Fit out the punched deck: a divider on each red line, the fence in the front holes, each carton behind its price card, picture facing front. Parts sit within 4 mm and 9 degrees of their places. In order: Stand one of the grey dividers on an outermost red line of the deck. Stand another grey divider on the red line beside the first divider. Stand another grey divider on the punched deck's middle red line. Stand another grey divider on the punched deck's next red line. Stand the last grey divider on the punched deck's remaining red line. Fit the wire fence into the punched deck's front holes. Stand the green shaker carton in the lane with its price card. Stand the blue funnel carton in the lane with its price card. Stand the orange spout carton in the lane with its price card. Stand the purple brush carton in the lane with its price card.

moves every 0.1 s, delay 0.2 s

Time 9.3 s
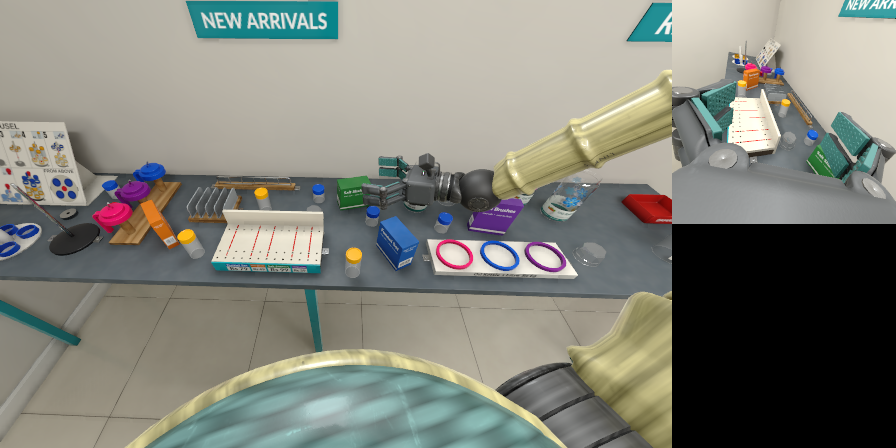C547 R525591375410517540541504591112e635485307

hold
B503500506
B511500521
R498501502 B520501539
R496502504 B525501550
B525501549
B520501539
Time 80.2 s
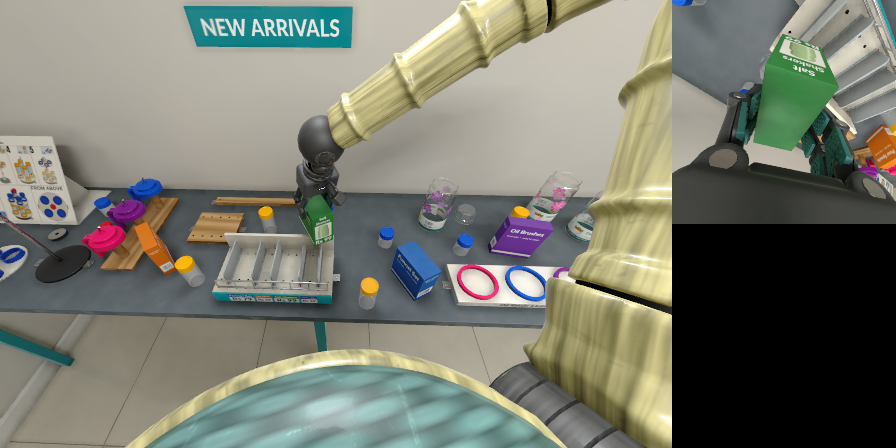C547 R489610373488595530408501460057e594485341

R479497480500518501500e461486496
R479499479499518500500e459487495
R476501477499516500500e456489495
R474504475500513500500e456491496
R481508481500507500500
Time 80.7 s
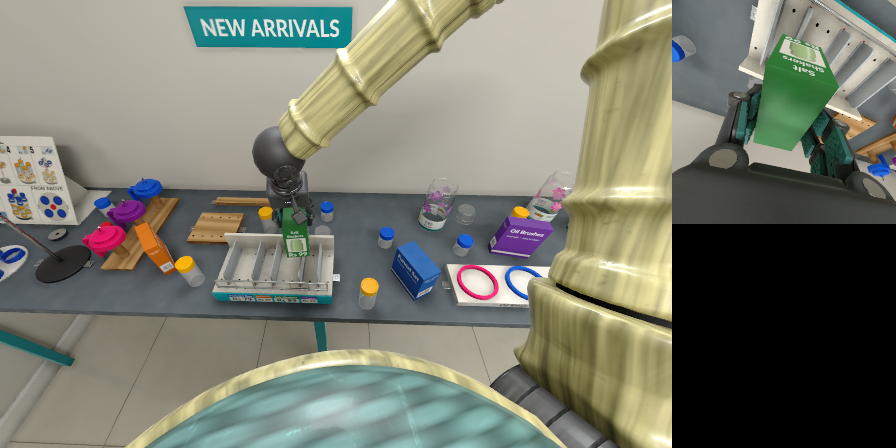C547 R478610362498595532400500493057e572476338

R491510490
R498507497
R500503500
R500500500500501500500
R500499499500501500500
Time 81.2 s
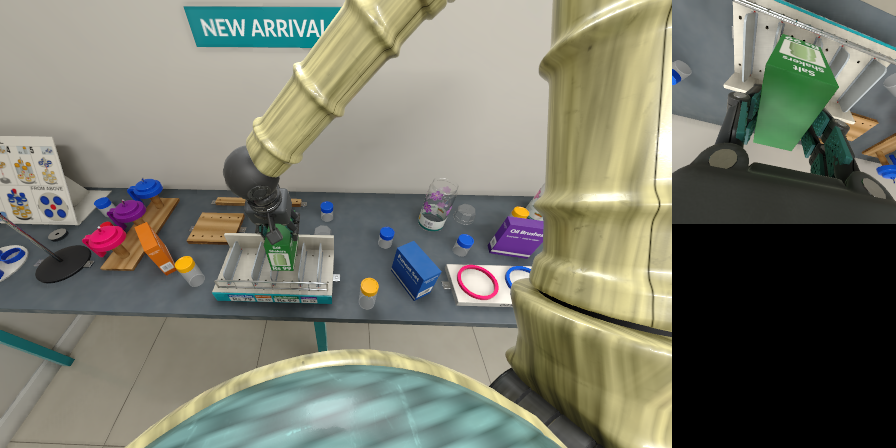C547 R471613355501595532400500503057e556474337

hold
R500500500
hold
hold
R500500501
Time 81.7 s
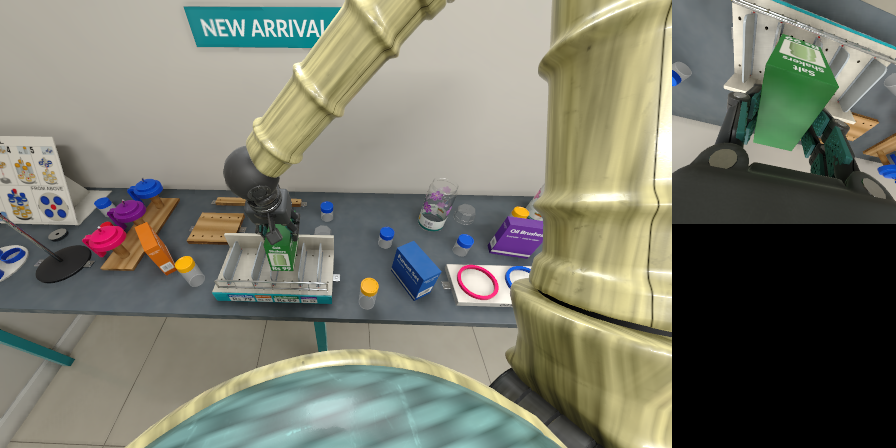C547 R471614355501595532400500503057e556474337

hold
hold
hold
R500503499
R501509499500500499500
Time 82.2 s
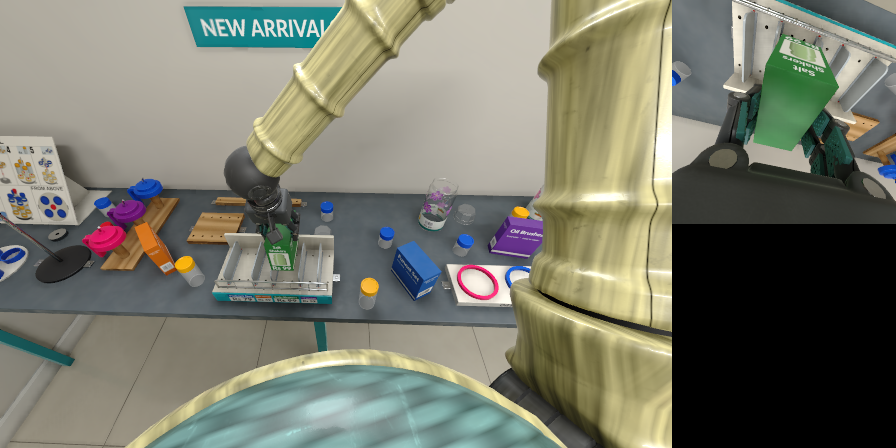C547 R471614356501595532400500503057e556474337

R501517500e489507508
R500523500500500499500e485511511
R500527500e482512511
R500528500e482513511
R500523499e485511510
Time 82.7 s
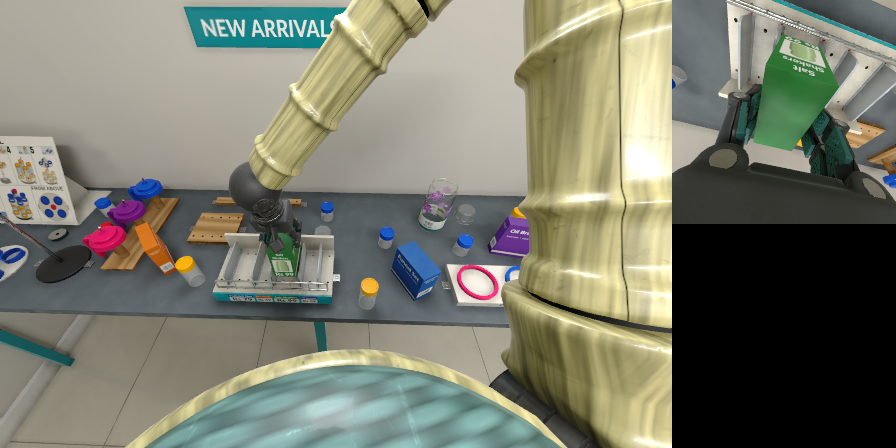C547 R471622356503595532400502503057e551477341

R500516500e490508507
R500509500
R500506499
hold
hold
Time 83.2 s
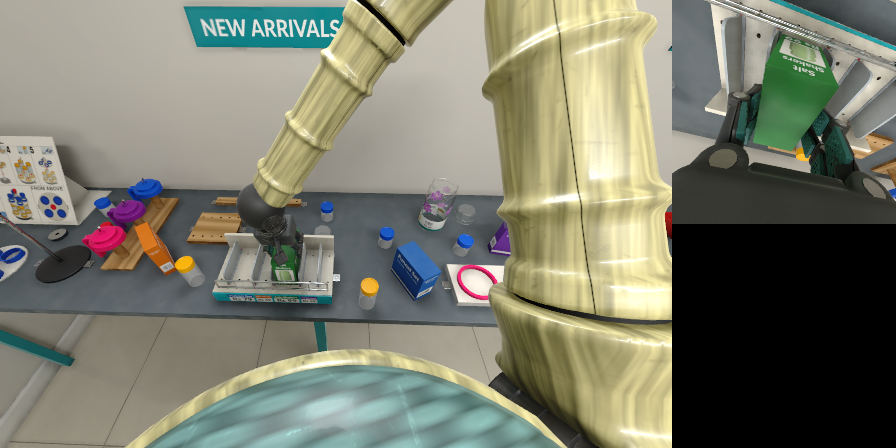C547 R471632356503595532400502503057e544482345

hold
R500500500500500500533
hold
hold
hold
hold
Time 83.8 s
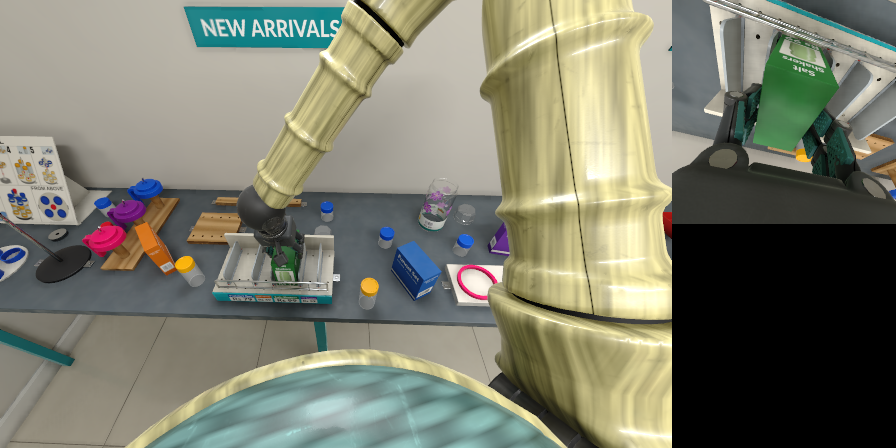C547 R471633356503595532400502503071e544483345

hold
R500496500
R500489500
R500482500
R501476499e517489490
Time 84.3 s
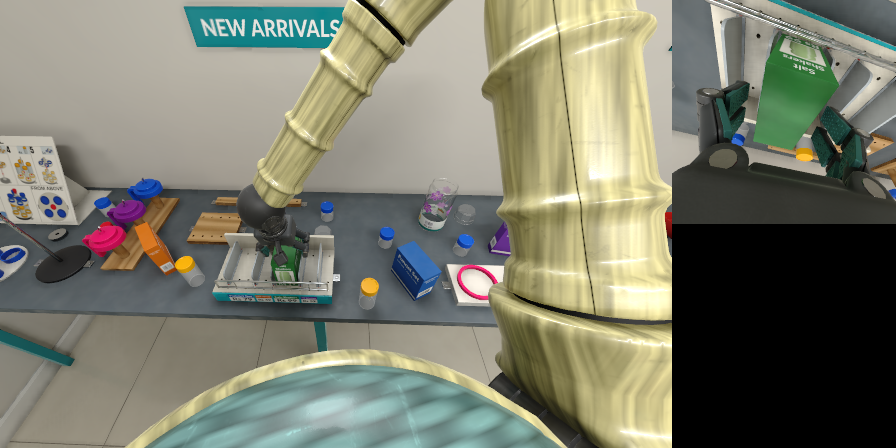C547 R471631356503595532400502503090e544482345

R510476499499499500500e528490491
R525481499497498500500e541493494
R539488498494496500500e557499497
R548493497491493500500e572508500
R553496498489491500500e580516500
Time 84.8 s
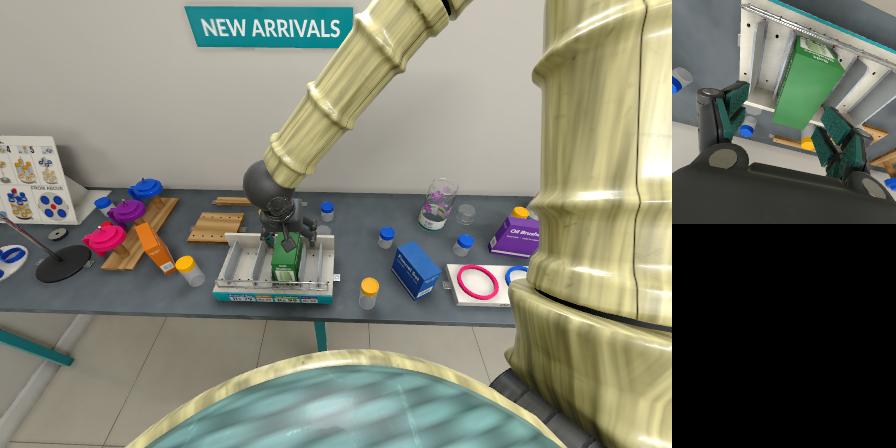C547 R479620355502596529400501501090e557477341

R554498498488491499500e580522499
R553500497487490498500e576527496
R553501496487490497500e572529492
R554501497487491497500e567530489
R554501497488491497500e561530486
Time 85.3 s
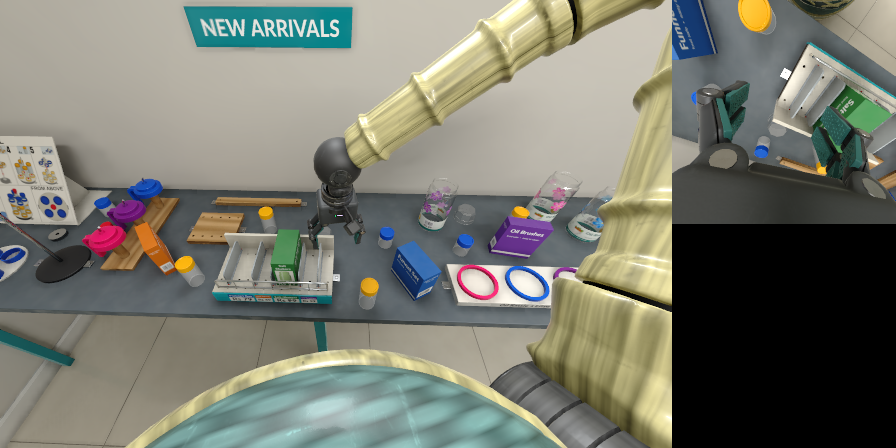C547 R507619354499600507401500483090e599486339

R554502497488490496500e554528484
R554502497488490495500e547527482
R553502498488491494500e541525482
R553503498489491494500e536523482
R550504497491492495500e531521482
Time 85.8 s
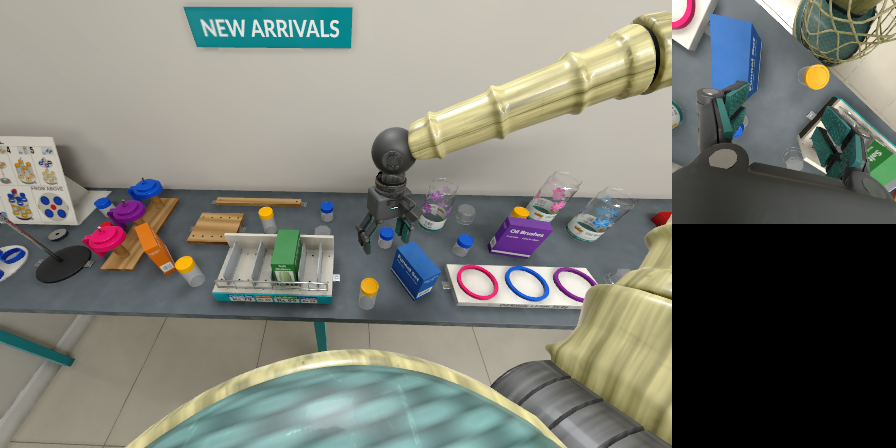C547 R537619352505599485406499466090e632503331

R543505498494495496500e527518482
R530506499497498497500e518514487
R515507500499499498500
R505506500
R501503501
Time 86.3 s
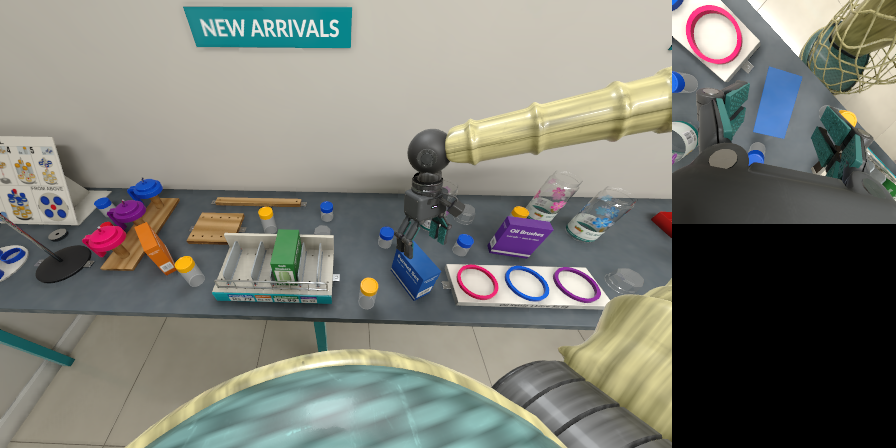C547 R557622350511596474410499457090e650515320

R500501500500500499500
hold
hold
R500503500
R501509500
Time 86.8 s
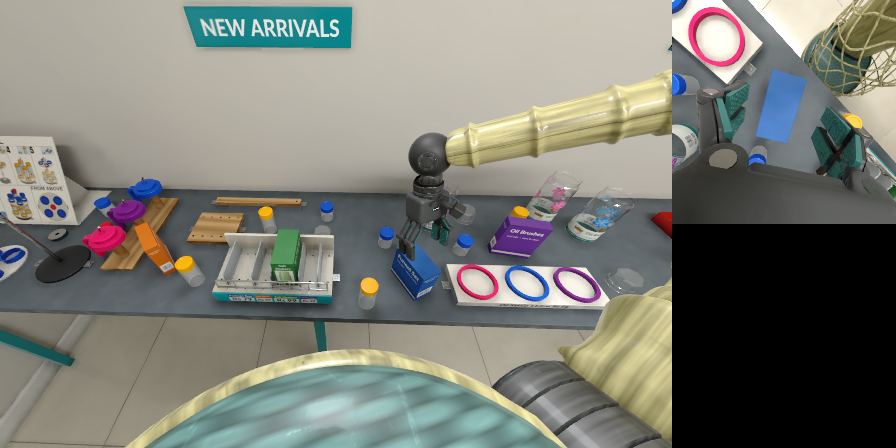C547 R559624350512596474410500456090e650515321

R501518500
R501525500e495508512
R500529500e495510514
R500528500e494509513
R500520499e495507509
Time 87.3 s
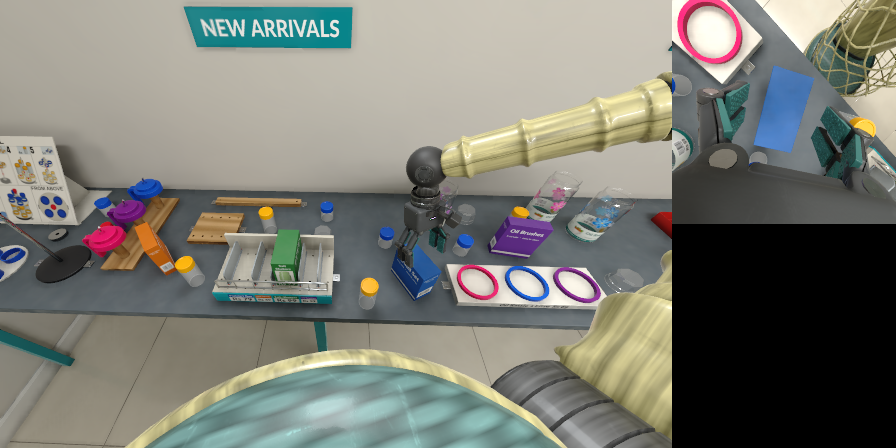C547 R560633350513595473410500456090e649517324

R499512499e497504506
R499505499e498502503
Re500500500
hold
hold
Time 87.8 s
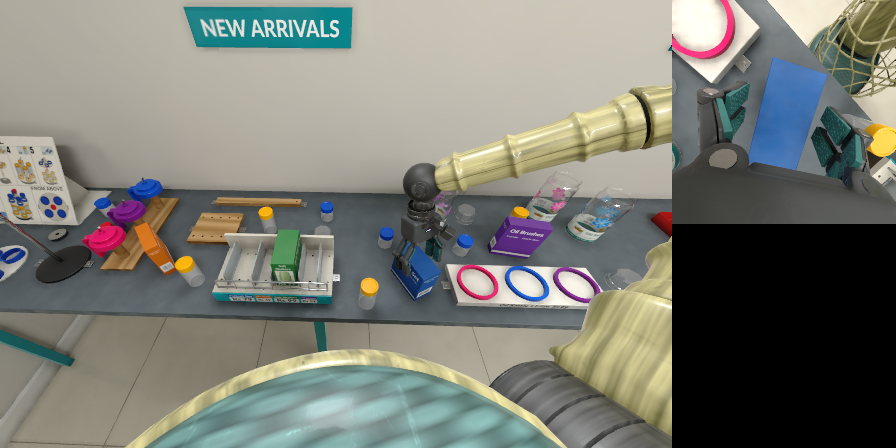C547 R560641350513596473410500456090e647520329

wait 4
R499499500
hold
hold
hold
R500500499500499500466
hold
hold
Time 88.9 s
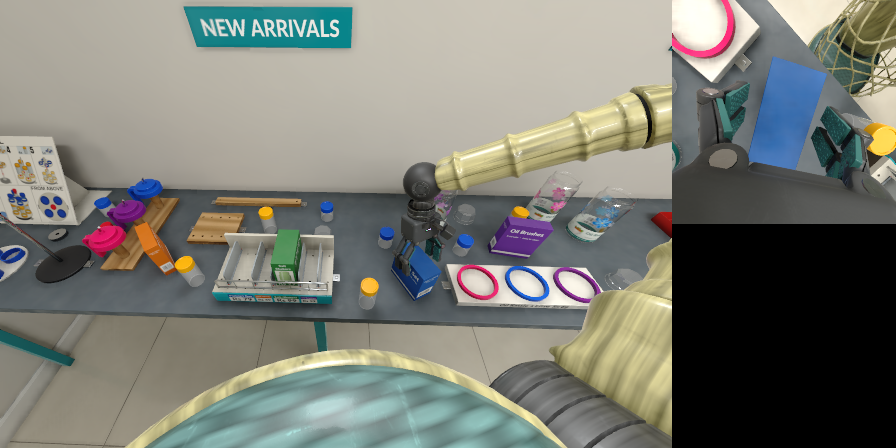C547 R560641350513596474410500456090e647520329

hold
hold
hold
R499495500
R500489500
R498477500500499499500e505494491
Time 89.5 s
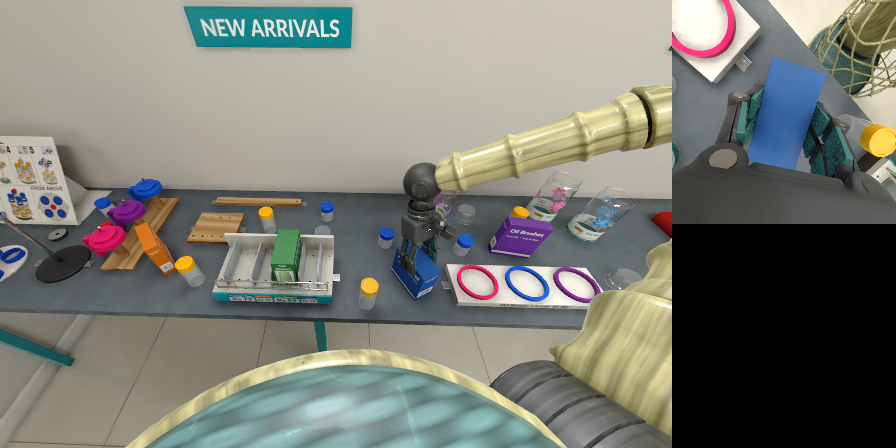C547 R560641350513596474410500456057e647520328

R495463499500497499500e504489488
R490457500500492500500e498482490
R484458500500486500500e489478497
R480464501500483499500e481477504
R478472501499482499500
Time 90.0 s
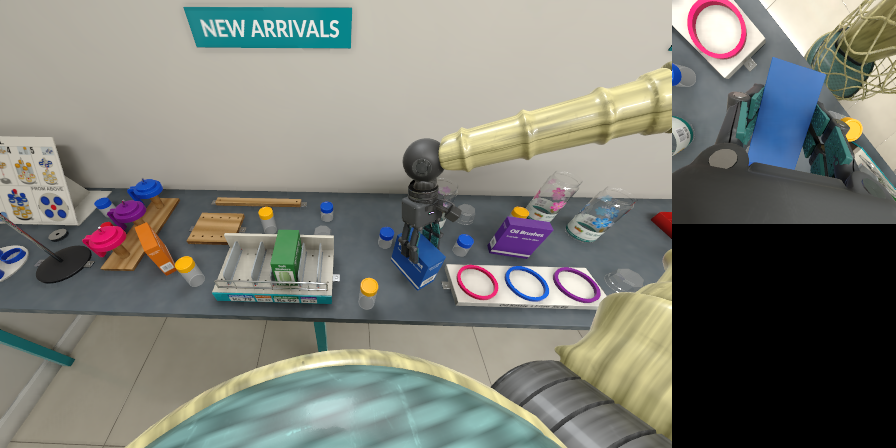C547 R557624350515596475415500448057e648515324

R478478501499482500500
R477481501500482500500
R476483501500482500500
R474484501500482500500e476487512
R473486501500481500500e476489512
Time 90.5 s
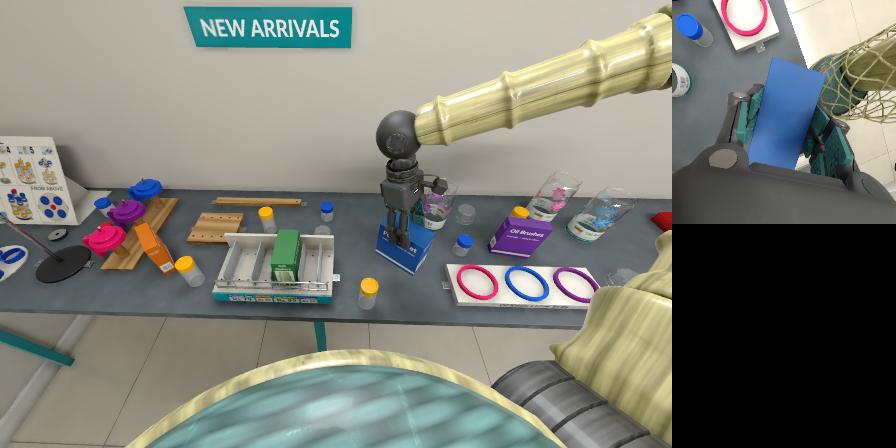C547 R545610351523596482437500422057e636503327

R473488501500481500500e475489512
R473489501500482500500
R472489501500482500500
R471491501500482501500
R471492502500482501500e475493511
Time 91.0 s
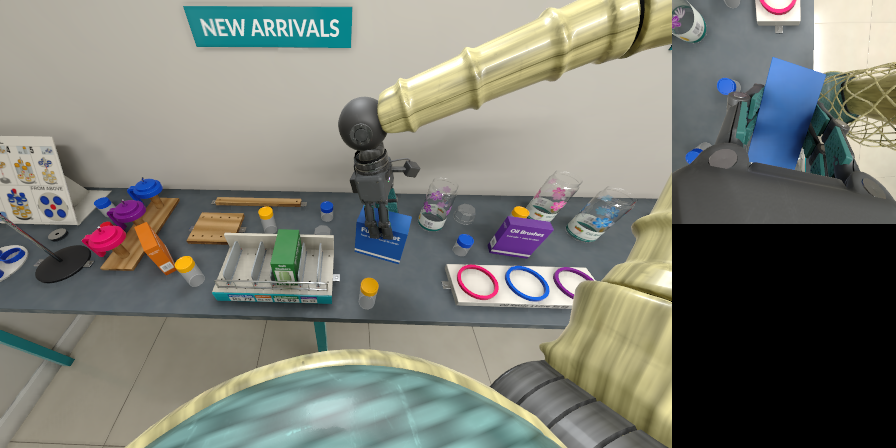C547 R530603352528595491468500405057e621496334

R471492502500482500500e475494512
R471493501500482500500e474495511
R470494501500482500500
R470494501500482500500
R471495501500482500500
